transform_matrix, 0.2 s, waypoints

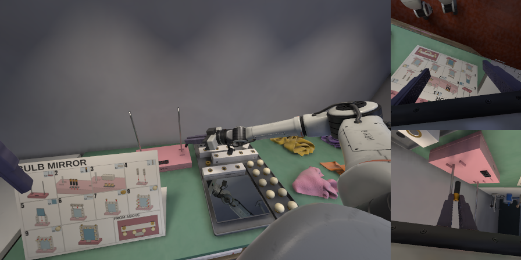R 598 -355 149, 81 43 -39, -45 89 4, 13. L 412 153 380, 0 0 -100, 0 100 0, 128. Base. Head -37 33. Camera 141 -54 567, 67 -50 -55, -60 -80 0
right matrix: -0.364 -0.452 0.814 0.598 -0.145 0.891 0.430 -0.355 -0.920 0.039 -0.390 0.149; gripper: 0.013
left matrix: -1.000 -0.001 -0.001 0.412 -0.001 1.000 -0.001 0.153 0.001 -0.001 -1.000 0.380; gripper: 0.128
base: 0.000 0.000 0.000
head: -0.647 0.577

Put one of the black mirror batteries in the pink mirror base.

right matrix: -0.394 -0.643 0.657 0.616 -0.352 0.766 0.538 -0.262 -0.849 -0.020 -0.528 0.132; gripper: 0.000
left matrix: -1.000 -0.001 0.000 0.413 -0.001 1.000 -0.001 0.153 0.000 -0.001 -1.000 0.380
head: -0.645 0.577
